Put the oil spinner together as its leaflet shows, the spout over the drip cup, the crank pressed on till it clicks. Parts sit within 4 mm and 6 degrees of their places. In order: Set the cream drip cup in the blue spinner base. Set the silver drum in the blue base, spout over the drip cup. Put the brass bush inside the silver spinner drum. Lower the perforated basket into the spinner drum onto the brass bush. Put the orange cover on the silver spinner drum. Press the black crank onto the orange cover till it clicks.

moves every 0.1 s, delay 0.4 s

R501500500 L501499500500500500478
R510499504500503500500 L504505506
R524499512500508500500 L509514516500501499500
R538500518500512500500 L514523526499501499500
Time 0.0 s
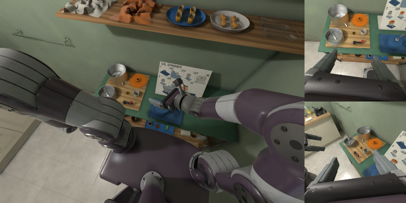C561 R502624329436549559568502573094e548538257 L425650324514573566593513467094e438543281

R548500521500516500500 L517529534499501499500
R555500521500518500500 L520532536499502499500
R558500518500519500500 L520532536499502498500
R558500513500519500500 L520532536
R559500508500519499500 L519532536500501499500
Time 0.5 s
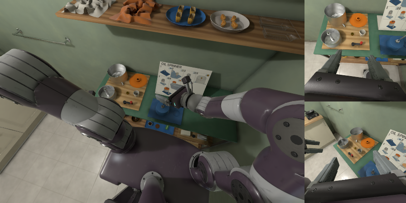C561 R517624335446549568579502561094e550538257 L430660335516574566593511465072e433550290

R561500504500519499500 L519532536499502499500
R561499501500519499500 L519532536499502498500
R560500497500519499500 L519532536
R560500493500519499500 L519533536500501499500
R559499489500519500500 L519532536500502498500
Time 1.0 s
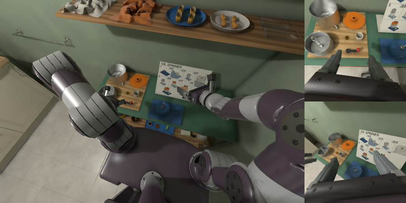C561 R548624341471549582595503532094e554539257 L440678355522574563592507461072e433567311

R558499485500519500500 L519532536
R557500480500519499500 L519532536499501499500
R556500477500519499500 L518531535499501498500
R554499473499519499500e504499497 L515526530500501498500
R552499470499519499500e504499496 L511519522500501499500
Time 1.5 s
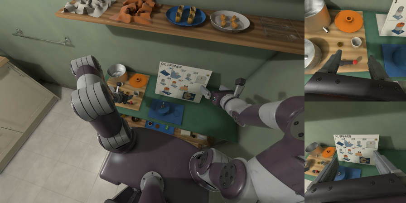C561 R579624337499549587600503499094e557539255 L450696376526574562591503458072e438586329

R543500472500517500500e503500497 L507510512
R531500477500513500500e501501497 L503503504
R518499485500508499500e499500498
R508499492e499500499
Re499500500
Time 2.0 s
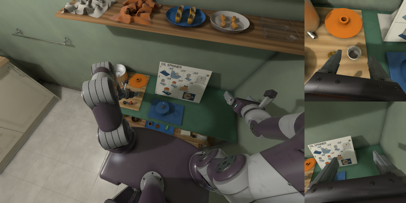C561 R606624323527549583595503468094e559539252 L457709390530575560590500456072e444599338

hold
hold
hold
hold
R500499498 L500498498
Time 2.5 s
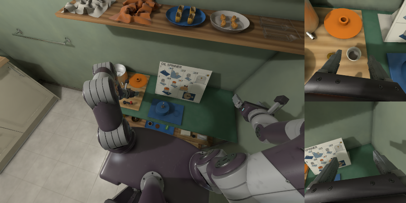C561 R611624319533549581592502461094e560539252 L457708390529574560590500456072e444599339

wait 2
L501501500
L504508507
L507516515
R500499499 L508522515
L506524513501500500500
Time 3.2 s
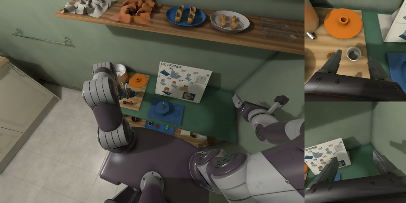C561 R611624319533549581592502461094e559539252 L457708390529574560590500456072e444599339

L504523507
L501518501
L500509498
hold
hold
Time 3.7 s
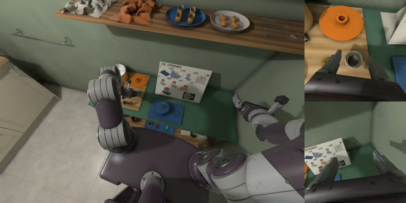C561 R611624319533549581592502461094e559539251 L460719397530574560590500456072e447612342

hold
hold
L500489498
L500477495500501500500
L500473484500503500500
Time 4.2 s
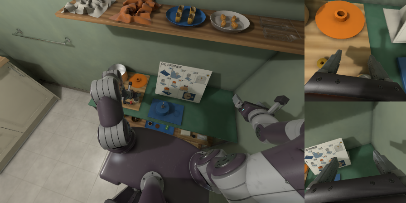C561 R611624319533549581592502461094e559539252 L460723397529574561590500456072e447615343

L500475471500505500500
L500480460500507500500
L500485455500507499500
L501489462500506499500
L501492473500505500500
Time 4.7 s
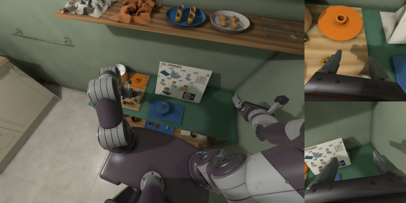C561 R611624319533549581592502461094e559539251 L460714392531574560589500454072e445604339

L501496486
hold
hold
hold
L502509504
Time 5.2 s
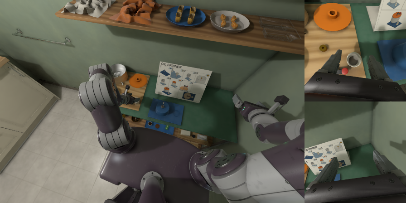C561 R611624319533549581592502461094e559539252 L460708375536574557584501445072e441597334

L504520508
L505526508499500499500
L504526506
L502523503500500500500
L501517500
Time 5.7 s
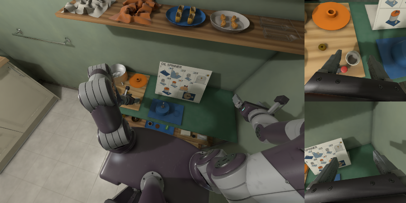C561 R611624319533549581592502461094e559539252 L461711376537574556583500445072e442602336

L500509498
hold
hold
hold
L500499500500500500477
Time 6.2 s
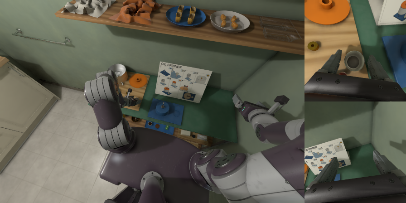C561 R611624319533549581592502461094e559539252 L463723378538574555583499444072e442613337

hold
L500499499
hold
hold
hold
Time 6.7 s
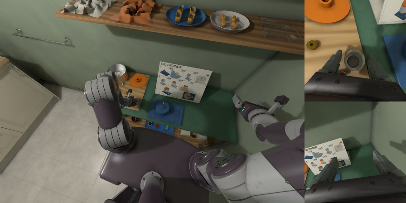C561 R611624319533549581592502461094e559539252 L462723378538574555583499445053e442613338

L500487499
L502475498500501500500
L510467495500504500500
L520463491500507500500
Re500501500 L528463487500510500500e514464498
L534464484500513499500
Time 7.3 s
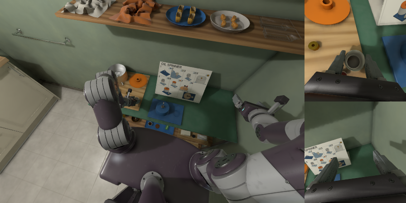C561 R611624319533549581592502461094e559539251 L463718378538574555583499444053e443607337

L537465482500514499500
L538466481500514499500
L540468480500514499500
L541471480500514499500
L542473479500515499500
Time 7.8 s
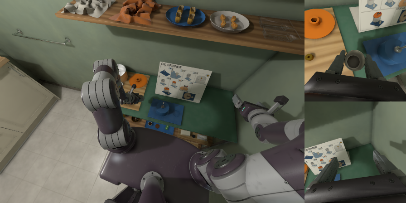C561 R611624319533549581592502461094e559539252 L477699371546575548572500430053e451589334

L543476478500514499500
L545480477500514499500
L546484477500514499500
L546491476500514499500
L545500475499514499500
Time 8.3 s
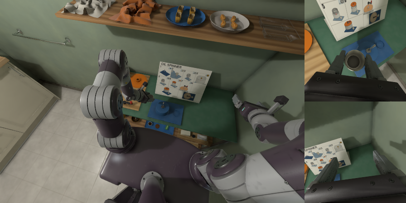C561 R611624319533549581592502461094e559539252 L499685360557575535553500415053e465574328

L540512478499513499500
L533522482500512499500
L522524487500510499500
L511519491500507499500
L504511495500504499500
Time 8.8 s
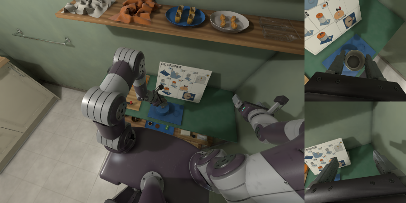C561 R611624319533549581592502461094e559539252 L523683348564575520530499405053e480573324

hold
hold
hold
L509508501
L519517503
